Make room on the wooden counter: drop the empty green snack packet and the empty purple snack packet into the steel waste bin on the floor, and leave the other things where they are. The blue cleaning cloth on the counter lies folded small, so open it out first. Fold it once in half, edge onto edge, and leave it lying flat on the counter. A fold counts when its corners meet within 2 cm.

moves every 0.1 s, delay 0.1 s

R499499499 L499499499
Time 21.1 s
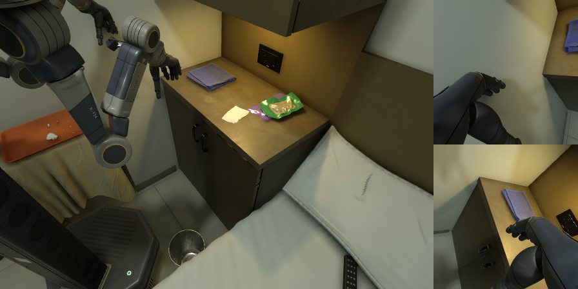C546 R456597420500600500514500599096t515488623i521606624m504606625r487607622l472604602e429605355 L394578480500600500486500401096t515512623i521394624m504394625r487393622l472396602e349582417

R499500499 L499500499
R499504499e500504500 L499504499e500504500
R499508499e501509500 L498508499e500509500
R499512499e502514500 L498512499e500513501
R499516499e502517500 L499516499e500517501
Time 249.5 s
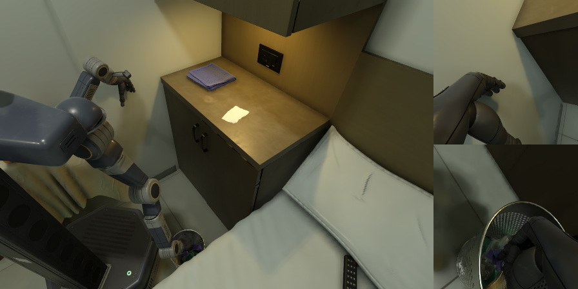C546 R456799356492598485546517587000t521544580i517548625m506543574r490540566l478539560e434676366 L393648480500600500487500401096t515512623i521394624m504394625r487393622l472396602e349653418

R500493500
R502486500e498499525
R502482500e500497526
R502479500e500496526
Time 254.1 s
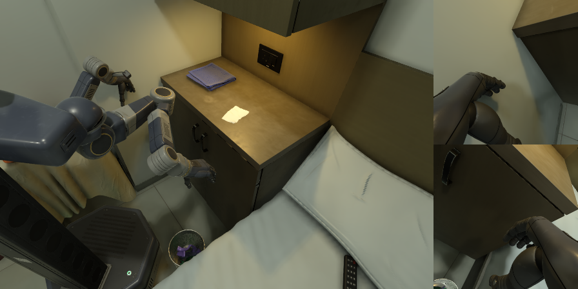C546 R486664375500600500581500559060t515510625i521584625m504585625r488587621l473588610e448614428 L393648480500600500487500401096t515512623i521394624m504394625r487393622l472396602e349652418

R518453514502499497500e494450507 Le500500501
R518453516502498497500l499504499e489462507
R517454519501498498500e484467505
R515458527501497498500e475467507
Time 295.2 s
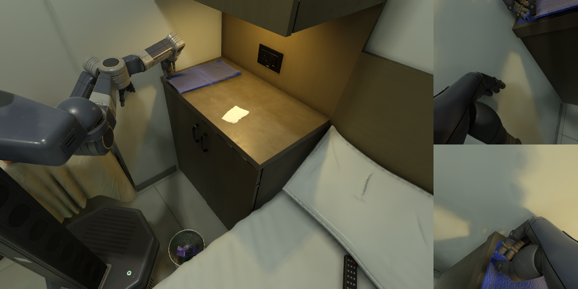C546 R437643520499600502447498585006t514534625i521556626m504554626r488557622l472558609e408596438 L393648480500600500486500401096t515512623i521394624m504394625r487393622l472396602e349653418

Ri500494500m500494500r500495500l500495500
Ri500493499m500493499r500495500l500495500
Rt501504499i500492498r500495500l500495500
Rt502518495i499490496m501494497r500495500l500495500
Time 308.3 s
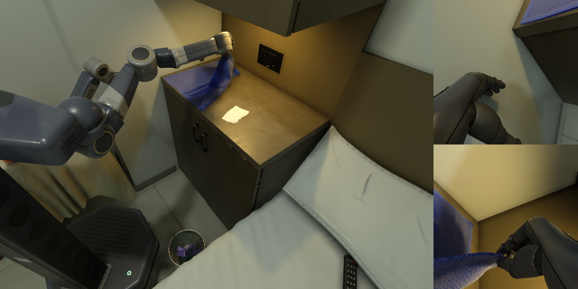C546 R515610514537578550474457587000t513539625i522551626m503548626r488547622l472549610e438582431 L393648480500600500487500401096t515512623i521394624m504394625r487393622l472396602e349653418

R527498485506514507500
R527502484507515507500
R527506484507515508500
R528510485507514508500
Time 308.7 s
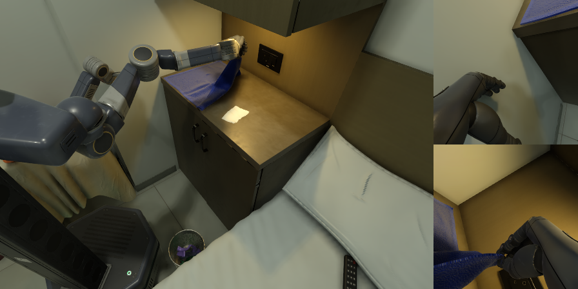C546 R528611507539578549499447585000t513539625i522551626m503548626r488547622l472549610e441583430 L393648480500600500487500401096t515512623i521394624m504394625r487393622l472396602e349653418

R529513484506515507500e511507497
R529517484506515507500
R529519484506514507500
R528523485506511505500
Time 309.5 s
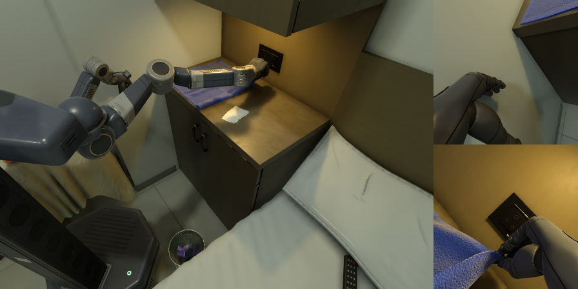C546 R552633496541578547533439573000t513540625i522551626m503548626r488547622l472549610e454595425 L393648480500600500487500401096t515512623i521394624m504394625r487393622l472396602e349653418

R514530491t507538479
R507518494t505528486i498484493m502495496r500504500l500504500
R501504497t503508496i499500498m501506499r500511501l499510500
Rt502492499i500511500m501513500r500514501l500514500
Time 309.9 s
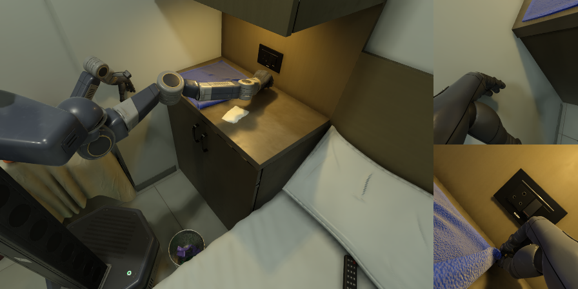C546 R556641494541578547533439572000t512540624i519553626m503550625r488551622l472553609e459601422 L394648480500600500487500401096t515512623i521394624m504394625r487393622l472396602e349653418

Rt503489500i503510499m501513500r500509500l500513500
Rt502488501i502510499m501511500r500508499l501507500
Rt501494501i501505499m500505500l501504500
Rt500499500i500501500m500501500
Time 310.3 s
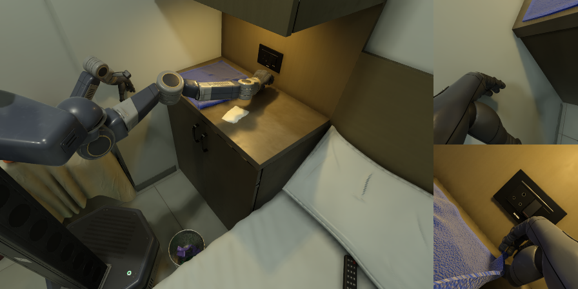C546 R556641494541578547533439572020t515529624i522565625m504565625r488563622l472565609e459601422 L394648480500600500487500401096t515512623i521394624m504394625r487393622l472396602e349653418

Rt500501500r500501500
Rt500506499i499500500r500496500l500497500
Rt501511497i499497499m500498499
Rt501516496i499494498m500497499
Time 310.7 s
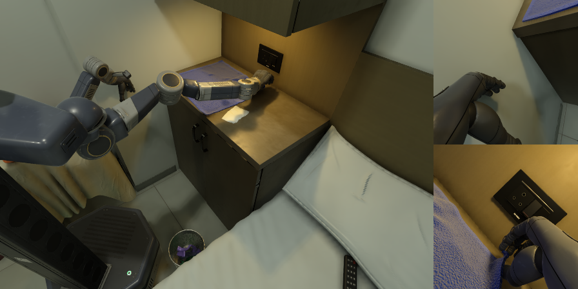C546 R556641494541578547533439572014t515534623i521564625m504563625r488561622l473563610e459601422 L393648480500600500487500401096t515512623i521394624m504394625r487393622l472396602e349653418

Rt501512497i500495499
Rt500506498l500499500
Rt500500501i500499500r500499500l500498500
R499499499t500498501i500499500r500498500
R503499494t500497501i500499500r500499500l500499500
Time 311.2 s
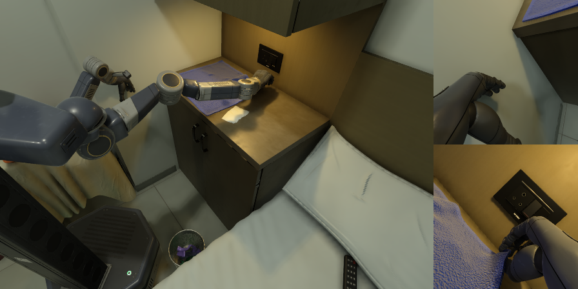C546 R556641494541578547533439572004t516542622i521561624m504561624r488559622l473561609e459601422 L393648480500600500487500401096t515512623i521394624m504394625r487393622l472396602e349653418

R509499486t499493502i500501501m500501501r500502500l500502500
R510493482t499486502i500507501m500506501r500509500l500508500
R507485482t499491502i500503501m500502501r500505500l500505500
R500474486t500489501i500507500m500507500r500508500l500508500
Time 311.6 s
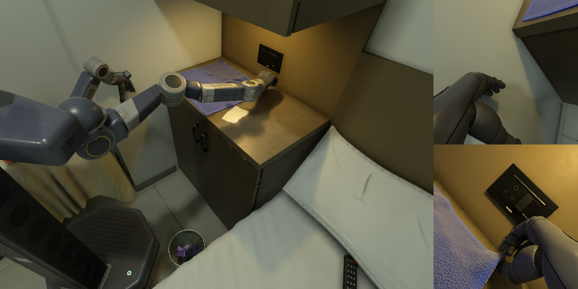C546 R560639487541578547533439572019t515531624i521565625m504565625r488565622l472566610e461600420 L394648480500600500487500401096t515512623i521394624m504394625r487393622l472396602e349653418

R494466489e492477504
R492473493
R496488496
R499498499
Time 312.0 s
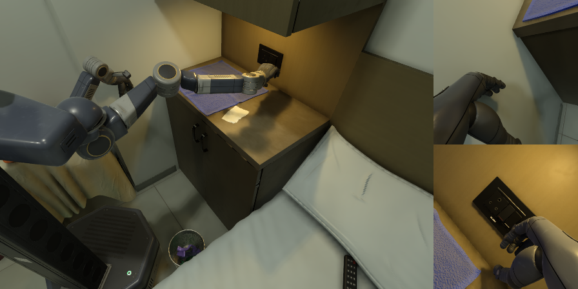C546 R558628484541578547533439572029t515525624i521569625m504569625r487569622l472571610e458592422 L393648480500600500487500401096t515512623i521394624m504394625r487393622l472396602e349653418

hold
R498499499t500499500r500501500l500501500
R483497504498496500500
R464495511494491501500i500501500m500501500
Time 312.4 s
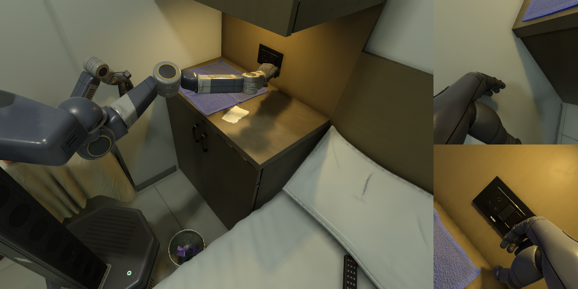C546 R556629485540579547531440573030t515524624i521569625m504569625r487570622l472572610e456592423 L394648480500600500487500401096t515512623i521394624m504394625r487393622l472396602e349653418

R453495514492489502500e474486515
R451495514492489502500t500499500l500501500e474487514
R452496514492488502500e474489511
R452496514492488502500t500499500r500501500e475491510
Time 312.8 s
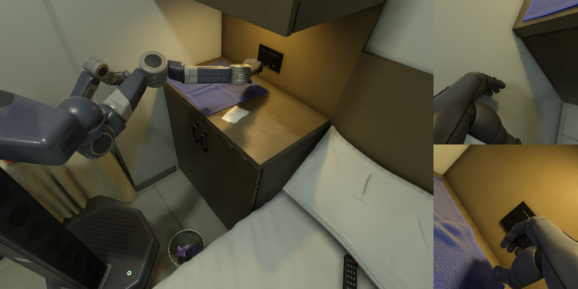C546 R535627491530585544519450584031t515524624i521570625m504570625r487570622l472573610e444586429 L393648480500600500487500401096t515512623i521394624m504394625r487393622l472396602e349653418

R452495514492488502500e475490508
R451495515491488502500t500499500i500501500m500501500l500501500e476491507
R451496515491488502500e477493506
R452496515492488502500r500501500e478495505
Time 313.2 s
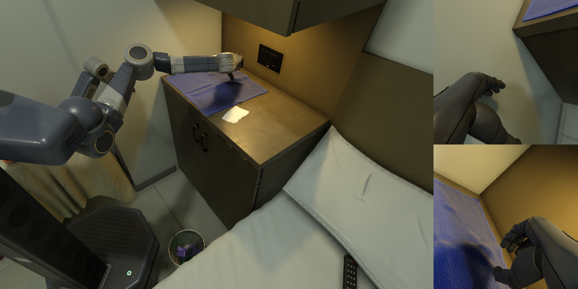C546 R513626498521591537504462592033t515523624i521571625m504571625r487571622l472573610e432581432 L393648480500600500487500401096t515512623i521394624m504394625r487393622l472396602e349653418

R452498514492488501500e479496505
R452499514492488501500t500499500i500501500m500501500l500501500e479497504
R451500514492488502500e481498503
R451502514492488502500e483502504
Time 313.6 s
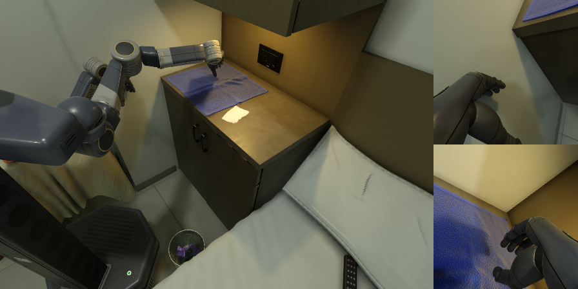C546 R492626504513595528488473596034t515522624i521572625m504572625r487572622l472574610e422579434 L393648480500600500487500401096t515512623i521394624m504394625r487393622l472396602e349653418

R451503514491488502500e484504504
R451505514491488502500t500499500r500501500l500501500e486503503
R451505514492488502500e489503503
R451505514492488502500i500501500m500501500e488505502
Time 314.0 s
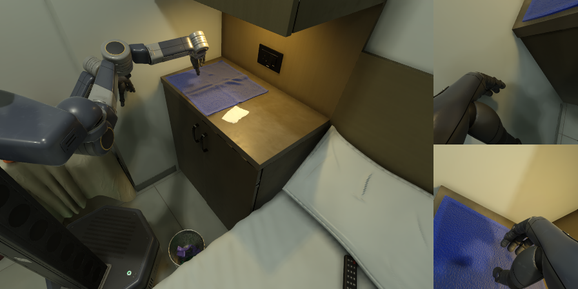C546 R471629510506598517470485594035t514522624i521572625m504572625r487573622l472575610e415580435 L393648480500600500487500401096t515512623i521394624m504394625r487393622l472396602e349653418

R451505514492488502500e491507503
R451504514492487502500t501499500r500501500l500501500e494508502
R451504514492487502500e499509503
R452505513492488502500e501510503
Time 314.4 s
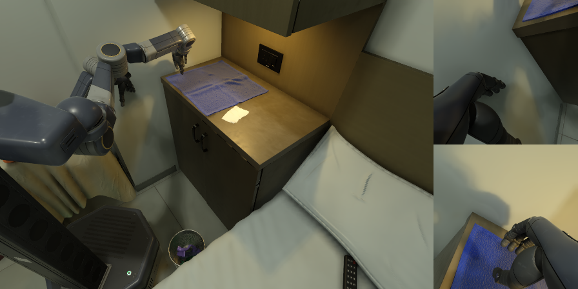C546 R449631516501600505453496588037t515521624i521573625m504573625r487574622l472576610e411583436 L393648480500600500487500401096t515512623i521394624m504394625r487393622l472396602e349653418

R466503509494492501500e503508502
R486501502
hold
hold
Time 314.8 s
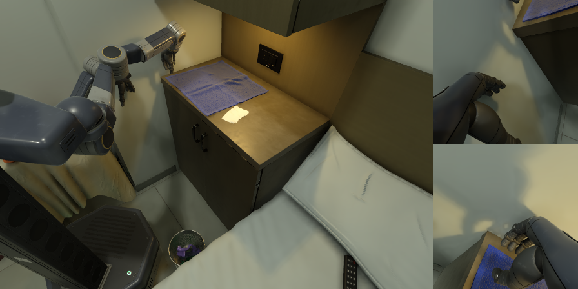C546 R440633518500600499447501585037t515521624i521573625m504573625r487574622l472576610e411584436 L393648480500600500487500401096t515512623i521394624m504394625r487393622l472396602e349653418

hold
hold
R497517505
R495533510
R497530508
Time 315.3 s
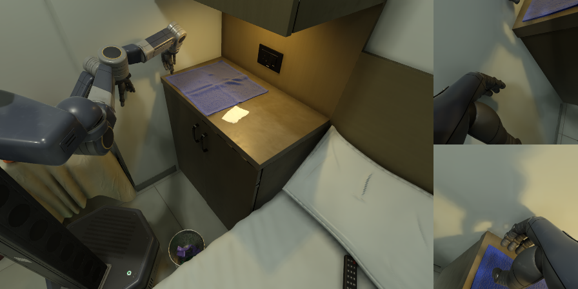C546 R440638519500600500447500585037t515521624i521573625m504573625r487574622l472576610e412589437 L393648480500600500487500401096t515512623i521394624m504394625r487393622l472396602e349653418

R499517502
R497506499
R497502499
Rm500502501
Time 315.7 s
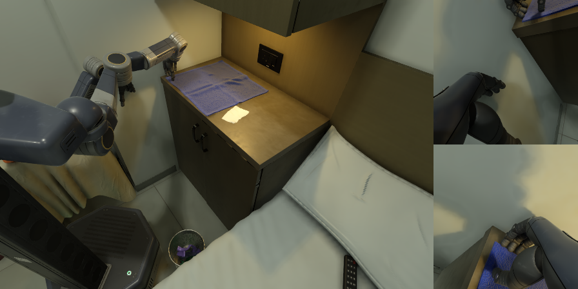C546 R440644521500600500447500585037t515521624i521573625m504572625r487574622l472576610e412591438 L393648480500600500486500401096t515512623i521394624m504394625r487393622l472396602e349653418

Rt500504500i500496500m500497501r500495500l500497500
Rt500505500m500496500l500496500
Ri500495500m500495500r500495500l500496500
Rt500505500i500495500m500495500r500495500l500495500
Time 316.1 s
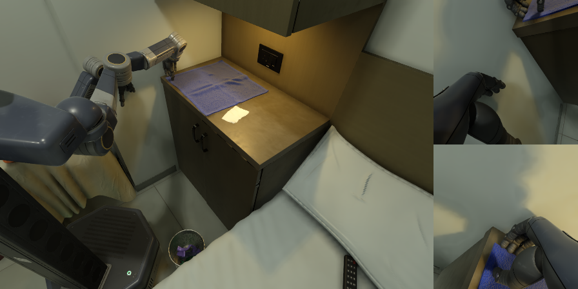C546 R439644521500600500447500585031t514523624i521569625m504568625r487569622l472572610e412591438 L393648480500600500487500401096t515512623i521394624m504394625r487393622l472396602e349653418

Rt501505500m500496500r500495500l500495500
Ri500495500m500496500r500495500l500494500
R499502499t501506500i500495500m500496500r500495500l500494500
Rt501506500i500495500m500496500r500495500l500494500
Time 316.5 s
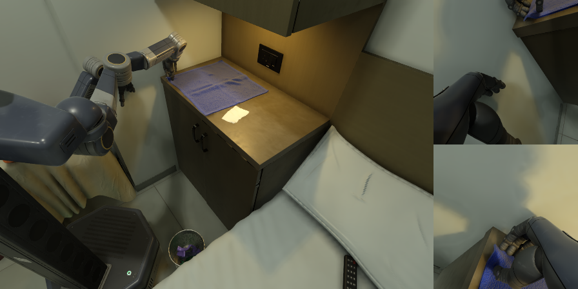C546 R439644521500600500447500585023t515525625i521563625m504563625r487563622l472566610e412591438 L393648480500600500487500401096t515512623i521394624m504394625r487393622l472396602e349653418

Rt500506500i500495500m500496501r500494500l501494500
Rt500507499i500495500m500496500r500494500l501494500
Rt500507499i500495500m500495500r500494500l500494500
Rt501507500i500495500m500495500r500494500l500494500
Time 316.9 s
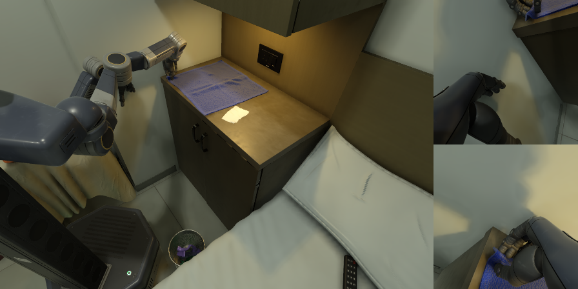C546 R439644521500600500447500585012t514530625i521557626m504558625r487556622l473558610e412591438 L393648480500600500486500401096t515512623i521394624m504394625r487393622l472396602e349653418

Ri500495500m500495500r500494500l500494500
Rt501506500i500494500m500495500r500494500l500494499
Rt501509499i500494499m500495500r500494500l500494499
Rt501504499i500492498m500495500
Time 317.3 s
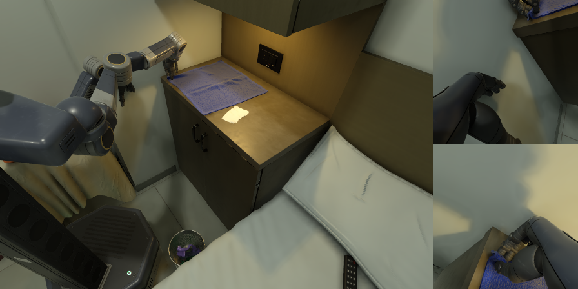C546 R439644521500600500447500585006t514532626i521554627m504553626r487549622l472551609e413591438 L393648480500600500486500401096t515512623i521394624m504394625r487393622l472396602e349653418

Rm500494500
Rt501514496i499493497m500497498
Rt503529490i498486494m501495496
Rt505541481i497479490m501492494
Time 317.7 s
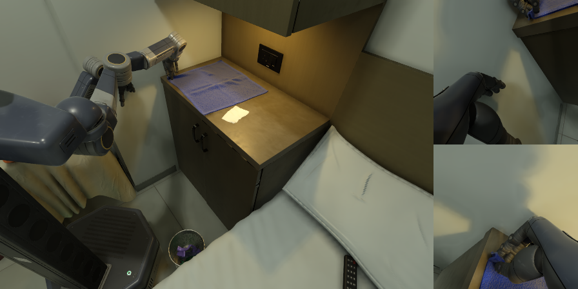C546 R439644521500600500447500585002t513534625i521552626m504550625r487547622l472548609e412591438 L393648480500600500487500401096t515512623i521394624m504394625r487393622l472396602e349653418

Rt507541479i498477489m501490494
hold
hold
hold
R500488498i498477489
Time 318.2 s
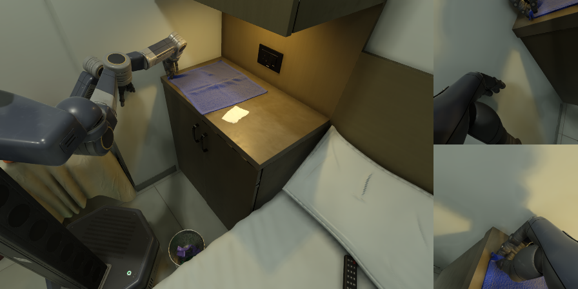C546 R439644521500600500447500585000t512537624i521552626m503551625r487547622l472548609e412591438 L393648480500600500486500401096t515512623i521394624m504394625r487393622l472396602e349653418

R500475497
R501467497e508484497
R500465496
R500465496
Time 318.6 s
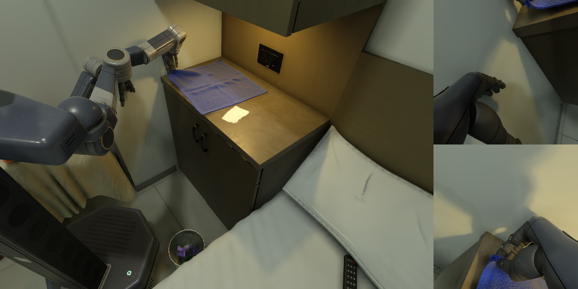C546 R440632520500600500447500585000t513538624i521552626m503551625r487547622l472548609e414585436 L393648480500600500487500401096t515512623i521394624m504394625r487393622l472396602e349653418

R500469497
R500481498
hold
hold
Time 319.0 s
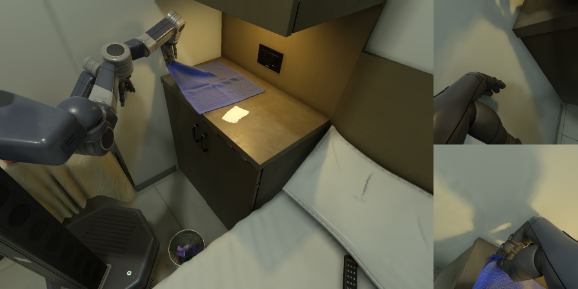C546 R440623520500600500447500585000t513538624i521552626m503551625r487547622l472548609e416582435 L393648480500600500487500401096t515512623i521394624m504394625r487393622l472396602e349653418

hold
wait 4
Re502511503
Re502517505
Re502516504
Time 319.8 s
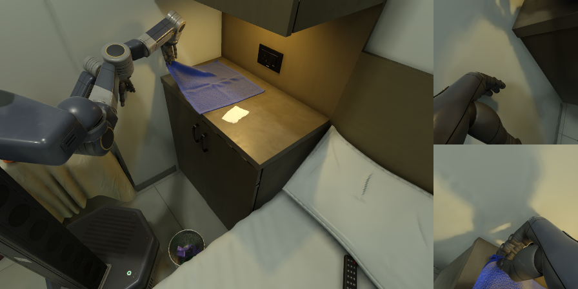C546 R440623520500600500447500585000t513538624i521552626m503551625r487547622l472548609e416586436 L393648480500600500487500401096t515512623i521394624m504394625r487393622l472396602e349653418

Re503516503
Re505516503
Re506515502
Re508514502
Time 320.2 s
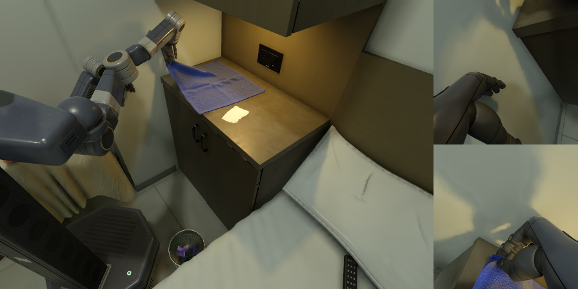C546 R440623520500600500447500585000t513538624i521552626m503551625r487547622l472548609e417592438 L393648480500600500487500401096t515512623i521394624m504394625r487393622l472396602e349653418

Re509515501
Re510513501
Re510512500
Re510512499
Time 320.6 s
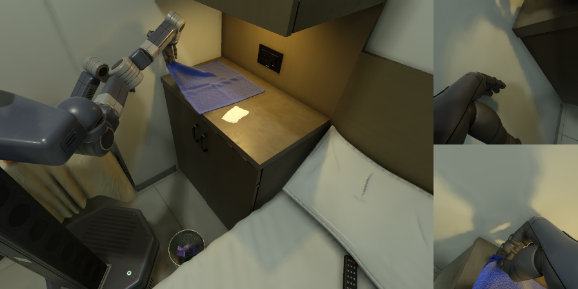C546 R440623520500600500447500585000t513538624i521552626m503551625r487547622l472548609e420598438 L393648480500600500487500401096t515512623i521394624m504394625r487393622l472396602e349653418

Re513510500
Re512510498
Re515509499
Re514508498
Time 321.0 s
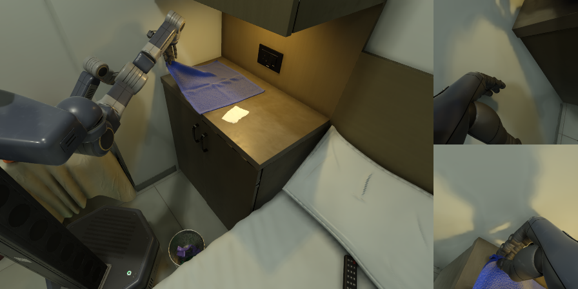C546 R440623520501600500447500585000t513538624i521552626m503551625r487547622l472548609e424603438 L393648480500600500487500401096t515512623i521394624m504394625r487393622l472396602e349653418

Re514505497
Re514504496
Re517504496
Re521506495
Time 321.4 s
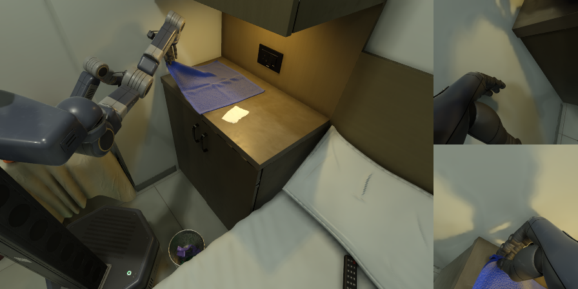C546 R440623520500600500447500585000t513538624i521552626m503551625r487547622l472548609e429605437 L393648480500600500487500401096t515512623i521394624m504394625r487393622l472396602e349653418

Re516504495
Re513501496
Re514500495
Re514497496
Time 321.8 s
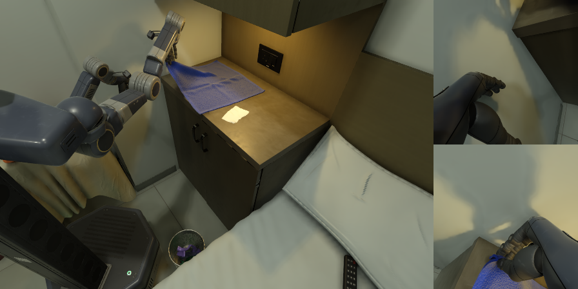C546 R440623520500600500447500585000t513538624i521552626m503551625r487547622l472548609e436607435 L393648480500600500487500401096t515512623i521394624m504394625r487393622l472396602e349653418

Re515496495
Re514496495
R505492490502500502500e518505491
R514481474505500504500e525519486
